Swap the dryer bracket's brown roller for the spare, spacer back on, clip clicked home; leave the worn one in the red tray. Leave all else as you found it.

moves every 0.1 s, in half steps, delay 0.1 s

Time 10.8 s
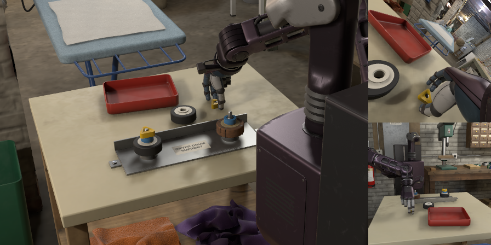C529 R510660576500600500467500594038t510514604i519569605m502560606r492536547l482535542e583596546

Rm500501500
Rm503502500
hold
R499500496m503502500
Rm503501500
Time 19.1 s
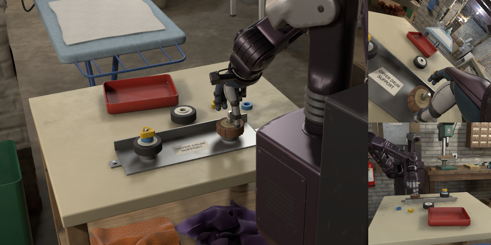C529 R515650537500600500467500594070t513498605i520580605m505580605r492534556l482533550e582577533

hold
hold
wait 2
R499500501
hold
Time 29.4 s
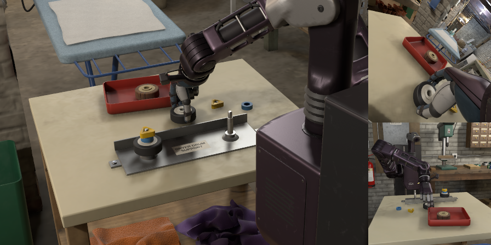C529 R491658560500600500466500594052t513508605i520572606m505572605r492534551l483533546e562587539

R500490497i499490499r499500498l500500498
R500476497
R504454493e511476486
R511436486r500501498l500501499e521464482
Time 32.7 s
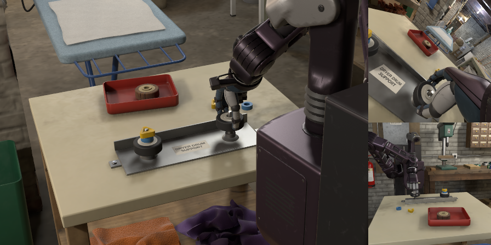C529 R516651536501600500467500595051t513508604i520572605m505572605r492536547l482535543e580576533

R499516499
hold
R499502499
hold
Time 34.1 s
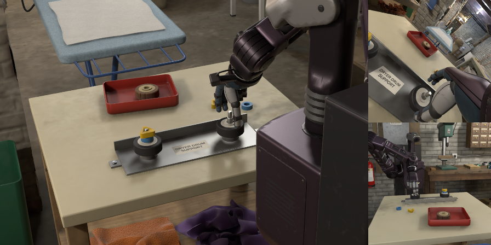C529 R516644536500600500467500595068t513499604i520579605m505579605r492534551l482533546e584574530

R521470566e555514504
R530492589r500500503e557532517
R531504593l500500501e549538521
R530514589501500501500e544540521
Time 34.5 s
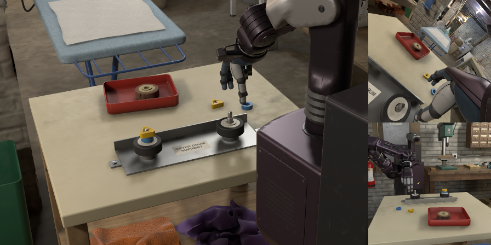C529 R521641552500600499467501594067t513500604i520579605m505579605r492533555l482533549e594579533

R528524588
R525536579e530556530
R523546568e523560531
R514548542e516554527
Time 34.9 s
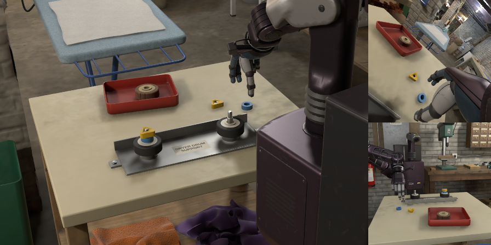C529 R526648568500600500467500594066t513500604i520579605m505579605r492534555l482533550e600589538

R507542521e510544521
R503524506e504528513
R500508500e504512504
hold
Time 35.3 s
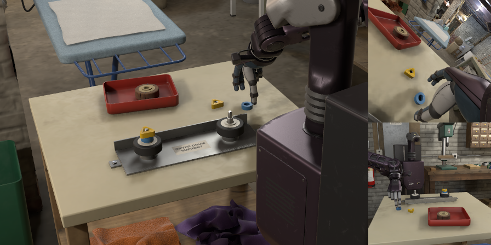C529 R528653571500600500467500595066t513500604i520579605m505579605r492534555l482533550e602595541

hold
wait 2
R499516499t500506500i500495500m500495500
R499532499
R499536499t500506500i500496500m500495500
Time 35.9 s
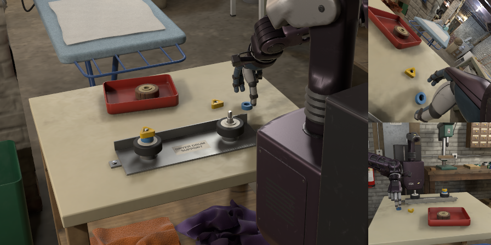C529 R527656571500600500467500595058t513504604i520575605m505575605r492534555l482533550e601596542

R499524499t500506500i500495500m500495500
R499512499t500505500m500495500
R500504497t500505500i500495500m500495500
Rt500505500i500495500m500495500
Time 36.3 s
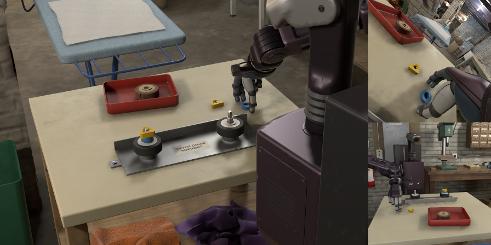C529 R527660572500600500467500594047t513510604i520570605m505569605r492534555l482533550e601598543

R500500497i500495500m500495500
Rt500504500i500495500m500495500
Rt500504500i500495500m500495500
Rt500504500i500495500m500495500
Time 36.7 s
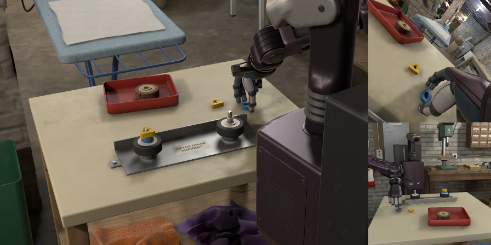C529 R527660572500600500467500594036t513515604i520564605m505564605r492534555l482533550e601598543

Rt500504500i500494500m500495500
Rt500504500i500494500m500495500
Rt500504500i500494500m500495500
Rt500504500i500494500m500495500
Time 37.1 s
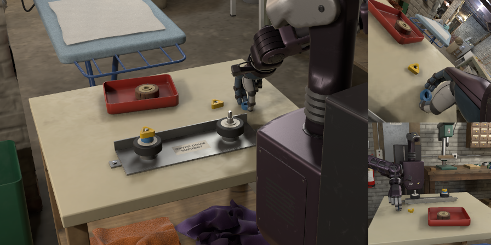C529 R527660572500600500467500594025t513520604i520556606m505558605r492534555l482533550e601598543

Rt500504500i500494500m500495500
Rt500499500i499494500m500495500
Rt500504499i499498499m500498499
Rt501510498i499497498m500497498r500501498l501501499
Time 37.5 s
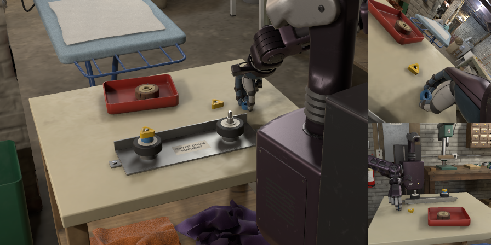C529 R527660572500600500467500594021t513519605i520552606m505554606r492534555l482533550e601598543

Rt501516496i499495498m500496498r500500497l501500498
Rm500495498l501500498
Ri499493498m500494497r500500498l500500498
Rr500500498l500500498
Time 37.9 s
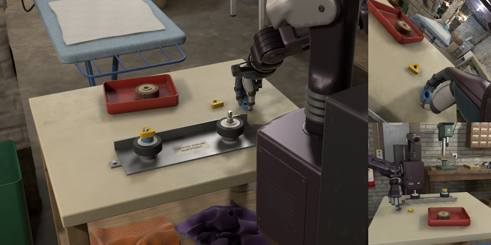C529 R527660571500600500467500594019t513522604i520553605m505554605r492534552l483533547e601598543

Rm500493498r500500498
Rr500500498l500501498
R499496499
R499492499r500500498l500501498
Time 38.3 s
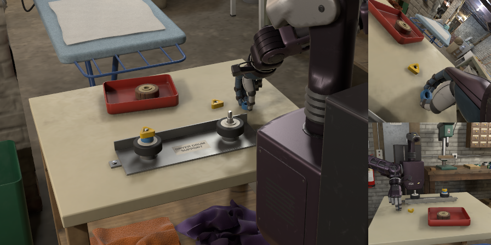C529 R527660572500600500467500595019t513522604i520553605m506554605r492534550l482534545e601598543

R499486499
R499478499
R497462492r499501499l500501499
R493442482
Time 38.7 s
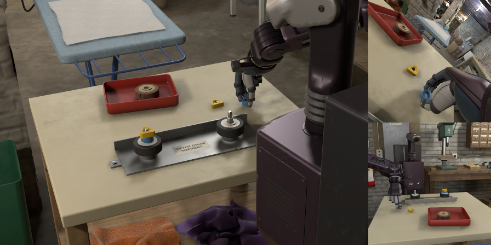C529 R527656571500600500467500595019t513522604i520553605m506554605r492534548l482534543e601596542

R486432460e496460482
R477438435e484452479
R470450414m499493497r500501499
R466462404e463444475
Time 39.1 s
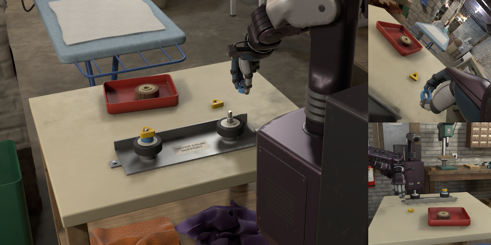C529 R523643560500600501467499595019t513522604i520553605m505554605r491535548l482535543e599588538

R465476402e455436469
R466488404499500499500e448440467
R472500415e449446466
R479508436e456458470
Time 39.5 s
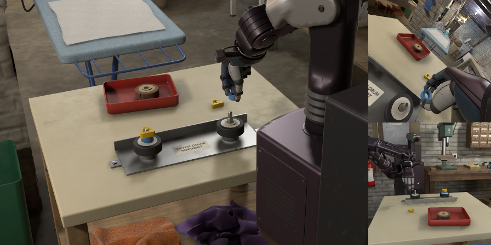C529 R517640542500600501467500595019t513522604i520552605m505554605r491535547l482535543e589576531

R486508460
R493504482
hold
hold
